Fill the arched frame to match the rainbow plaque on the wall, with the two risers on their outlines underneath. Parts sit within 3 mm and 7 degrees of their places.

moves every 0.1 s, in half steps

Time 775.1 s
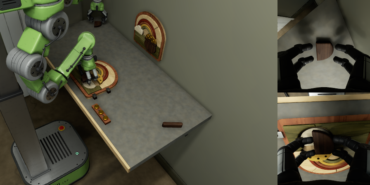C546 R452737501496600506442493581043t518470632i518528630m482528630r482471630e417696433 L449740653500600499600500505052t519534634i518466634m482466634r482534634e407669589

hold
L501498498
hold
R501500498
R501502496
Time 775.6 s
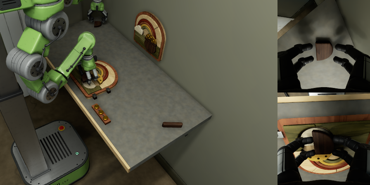C546 R453737501496600506442493581043t518470632i518528630m482528630r482471630e417696433 L449740653500600500600500505052t519534634i518466634m482466634r482534634e407669589

hold
hold
hold
R500500500 L499502497501500504500
R501504498 L501506496500498513500
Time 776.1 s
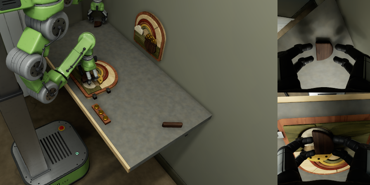C546 R453738501496600506442493581043t518470632i518528630m482528630r482471630e417696433 L449740653499600500600501505052t519534634i518466634m482466634r482534634e408668589

R499506497 L502508494498496516500
R499506497 L500508494
R499504497 L498508495501498504500
R499504497 L498508495501498504500
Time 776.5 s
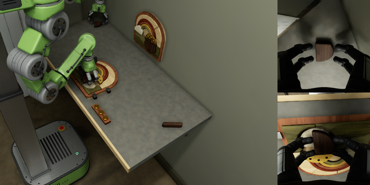C546 R453739501496600506442493581043t518470632i518528630m482528630r482471630e417696433 L449743652491600499599509507052t519534634i518466634m482466634r482534634e411665591

R499504497 L499506496
R499504497 L499508496
R501504498 L499510497t500500499i500500499m500500499r500500499
R501504498 L499508497t500494497i500505497m500505497r500496497
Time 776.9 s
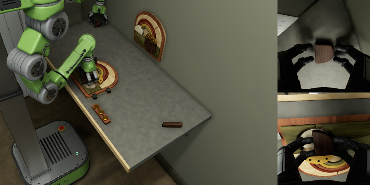C546 R453740501496600506442493581043t518470632i518528630m482528630r482471630e417697433 L449745652489599499599511508052t519534634i518466634m482466634r482534634e412664591

R499506497
R496506499 Lt500496498r500496498
R492502499 Li500503499m500503499r500497499
R491500501 Lt500504502i500498500m500501500r500496500
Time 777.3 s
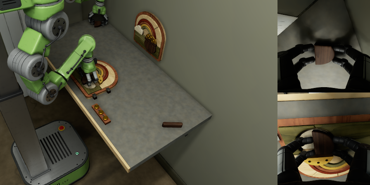C546 R453741501496600506442493581043t518470632i518528630m482528630r482471630e417697432 L449746652489599499599511508044t519529631i518469632m482470631r482531631e412664592

R491500501 Lt500502501i500501499m500504498r500496498
Lt500498500i500506498m500508497r500492497
R498500499 Lt500493498i500511496m500512495r500488495
R498500499 Li500510497
